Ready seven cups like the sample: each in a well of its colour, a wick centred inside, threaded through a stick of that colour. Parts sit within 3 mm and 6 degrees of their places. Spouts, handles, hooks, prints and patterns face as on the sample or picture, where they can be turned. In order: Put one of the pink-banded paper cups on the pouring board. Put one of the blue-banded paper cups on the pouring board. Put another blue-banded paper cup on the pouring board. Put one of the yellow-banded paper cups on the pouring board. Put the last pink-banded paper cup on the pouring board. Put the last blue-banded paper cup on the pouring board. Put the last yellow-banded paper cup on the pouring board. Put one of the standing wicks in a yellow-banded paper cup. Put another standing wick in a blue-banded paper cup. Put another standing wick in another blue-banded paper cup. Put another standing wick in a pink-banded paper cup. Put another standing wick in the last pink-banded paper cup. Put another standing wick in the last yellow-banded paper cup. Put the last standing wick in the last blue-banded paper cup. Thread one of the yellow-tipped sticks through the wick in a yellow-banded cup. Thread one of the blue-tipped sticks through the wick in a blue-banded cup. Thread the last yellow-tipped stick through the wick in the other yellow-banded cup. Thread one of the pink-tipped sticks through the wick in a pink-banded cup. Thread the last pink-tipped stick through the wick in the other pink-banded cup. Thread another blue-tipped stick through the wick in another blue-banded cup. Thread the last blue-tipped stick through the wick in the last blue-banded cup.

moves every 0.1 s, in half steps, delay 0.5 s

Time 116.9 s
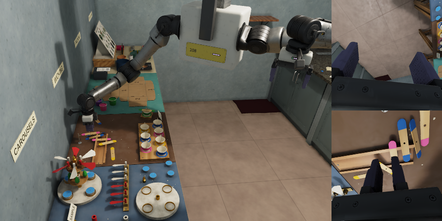C531 R391723563501600500488500599019e447657619 L607594461500600500412500547094e679565494

hold
hold
R500516500
R500530500
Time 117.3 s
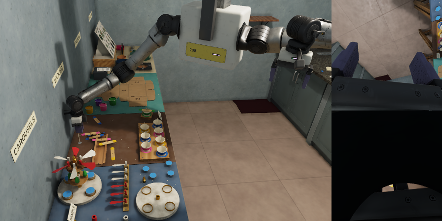C531 R381727563501600500488500599019e442654610 L607594461500600500412500547094e679565494

R501534498
R501528498
R500518500
hold
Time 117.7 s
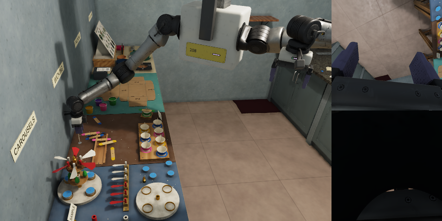C531 R381728564500600500488500599019e443654609 L607594461500600500412500547094e679565494

hold
R500500500500500500481
hold
hold
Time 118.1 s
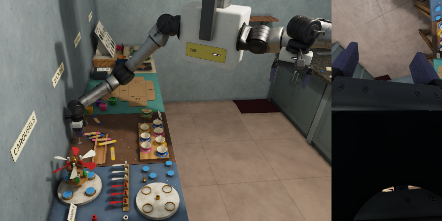C531 R381734563500600500488500599019e443654604 L607594461500600500412500547094e679565494

hold
hold
hold
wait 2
R500480500
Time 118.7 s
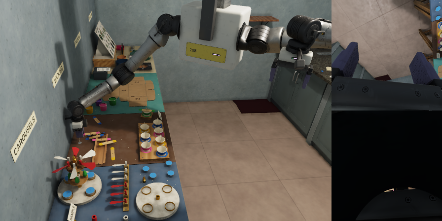C531 R381734563500600500488500599011e443654604 L607594461500600500412500547094e679565494

R502458500
R510432499
R526416496
R551416489500500500500
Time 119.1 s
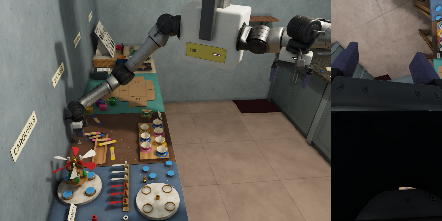C531 R381734563500600500488500599001e443654604 L607594461500600500412500547094e679565494

R572430484e518508562
R594456480e527514551
R602478478
R608494477
